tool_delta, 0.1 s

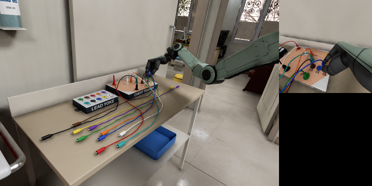R 95 337 1119, -36 82 -45, -77 2 64, 0, tips 17 41 149, 22 67 151, 8 54 76, -13 52 67. Base. Camera 424, 4 40 92, 100 -9 0

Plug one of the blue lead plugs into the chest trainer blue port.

R500500500500500500499t502509498i501491498m500500500r500500500 B500500500
